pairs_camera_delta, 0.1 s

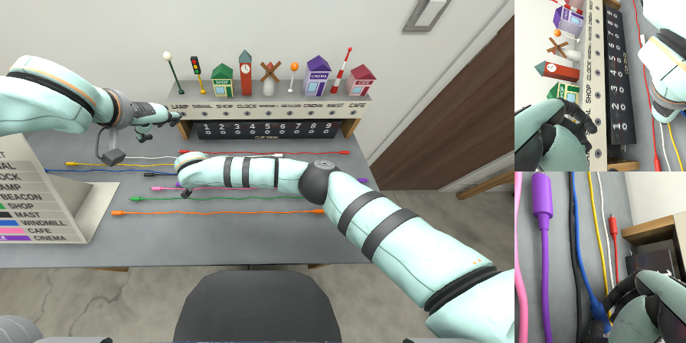R -146 -9 609, 36 32 88, -51 -72 47, 1, tips 14 30 89, 15 50 89, 5 37 59. L -232 -96 418, -29 25 92, -71 59 -38, 30, tips 13 -10 91, 13 -68 91, 5 -37 62. Base. Head 0 46. Camera 501, 0 -55 -83

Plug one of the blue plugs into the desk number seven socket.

R: position x=+0 y=+1 z=+1 rotation rx=-0.1 ry=+0.1 rz=-0.1 grip=-1 thumb thumb_x=+2 thumb_y=+12 thumb_z=-7 index index_x=+3 index_y=-12 index_z=-6 middle middle_x=+0 middle_y=+0 middle_z=-3 | L: position x=+0 y=+0 z=+0 thumb thumb_x=+0 thumb_y=+0 thumb_z=+0 index index_x=+0 index_y=+0 index_z=+0 middle middle_x=+1 middle_y=+0 middle_z=-1 | base forward=+0 left=+0 turn_left=+0.0 | head pan=+0.2 tilt=-0.1
